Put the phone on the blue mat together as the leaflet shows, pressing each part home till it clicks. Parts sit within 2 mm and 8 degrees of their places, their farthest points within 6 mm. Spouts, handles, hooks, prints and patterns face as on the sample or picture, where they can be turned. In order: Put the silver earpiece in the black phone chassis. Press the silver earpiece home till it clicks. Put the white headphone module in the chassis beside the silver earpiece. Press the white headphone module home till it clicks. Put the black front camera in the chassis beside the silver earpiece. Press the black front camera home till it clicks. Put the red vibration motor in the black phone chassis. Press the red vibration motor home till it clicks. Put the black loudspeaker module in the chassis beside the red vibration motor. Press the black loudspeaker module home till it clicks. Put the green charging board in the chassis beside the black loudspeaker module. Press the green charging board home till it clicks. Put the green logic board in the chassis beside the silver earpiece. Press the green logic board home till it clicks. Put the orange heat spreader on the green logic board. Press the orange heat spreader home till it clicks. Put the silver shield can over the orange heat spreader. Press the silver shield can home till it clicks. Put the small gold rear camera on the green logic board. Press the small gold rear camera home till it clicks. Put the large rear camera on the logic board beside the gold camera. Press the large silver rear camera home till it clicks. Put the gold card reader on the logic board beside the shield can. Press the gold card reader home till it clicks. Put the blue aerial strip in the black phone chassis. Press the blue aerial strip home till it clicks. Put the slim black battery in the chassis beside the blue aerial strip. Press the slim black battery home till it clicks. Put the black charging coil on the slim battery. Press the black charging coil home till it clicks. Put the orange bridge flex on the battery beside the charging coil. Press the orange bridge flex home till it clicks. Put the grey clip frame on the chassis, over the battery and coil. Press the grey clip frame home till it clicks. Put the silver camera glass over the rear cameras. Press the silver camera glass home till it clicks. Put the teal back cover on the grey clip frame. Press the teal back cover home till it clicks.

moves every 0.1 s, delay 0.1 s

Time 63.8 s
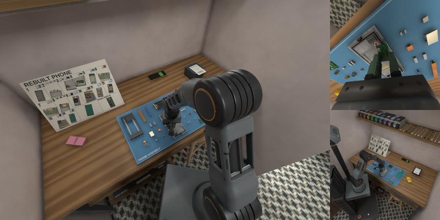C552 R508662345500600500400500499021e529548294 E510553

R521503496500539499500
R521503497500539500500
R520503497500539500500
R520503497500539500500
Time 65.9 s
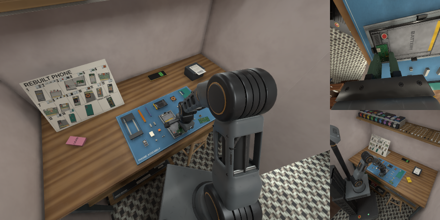C552 R523668343500600500449500586021e534548297 E510553

hold
hold
hold
R500500500
R500498500
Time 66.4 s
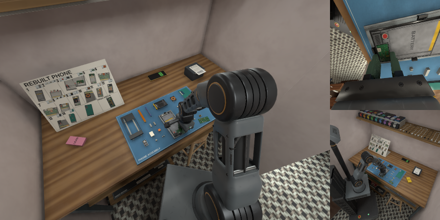C552 R524668343500600500449500586026e534548296 E510553

R500495500
R500493499
R501495496
R501499493
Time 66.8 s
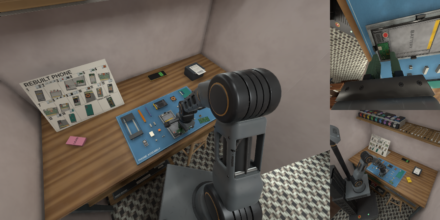C552 R524665341500600500449500586026e535547294 E510553

R501501492
R501502493
R501503497
R500505499
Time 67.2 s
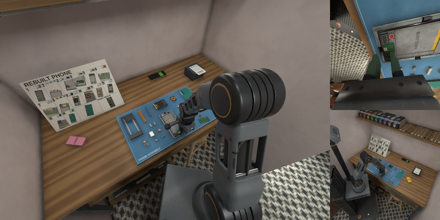C552 R524667339500600500449500586026e535546294 E510553

R500506500
R500506499
R500507499
R501509499
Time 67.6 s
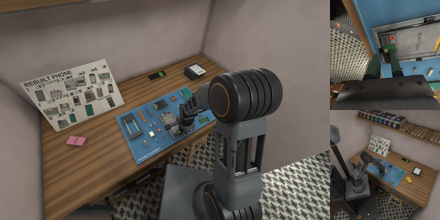C552 R524668339500600501449499586026e535547295 E510553

R501510499
R501512499
R501514499
R501515498
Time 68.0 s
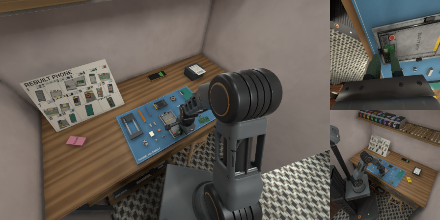C552 R524668340499600502449498586026e535547296 E510553

R501515498
R501511498
R501503499
R501499499
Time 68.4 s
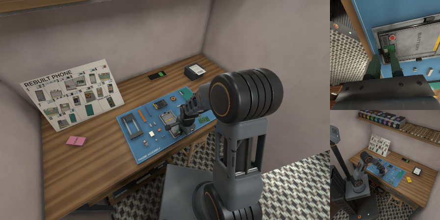C552 R524667339499600501449498586026e535546294 E510553

hold
R500500500
hold
hold
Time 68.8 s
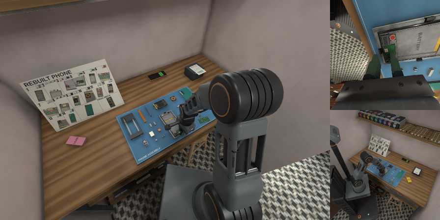C552 R524667339500600500449500586026e535547294 E510553

R500495500500499500540
R501490501500501500540
R505487503500507500540
R510488506500514500540
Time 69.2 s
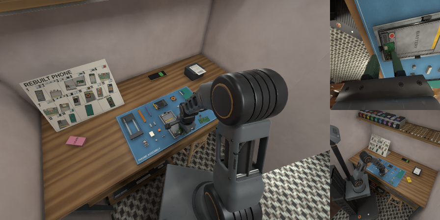C552 R525664340500600500452500588041e536545292 E510553

R518489511500526500539
R524491514500537500500
R527493516500541500500
R528495516500542500500
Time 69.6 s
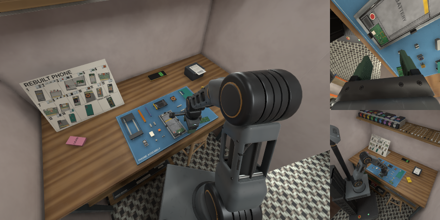C552 R534660345500600500499500600077e540545292 E510553

R528497516500542500500
R528499517500542500500
R527502517500542500500
R527504516500541499500
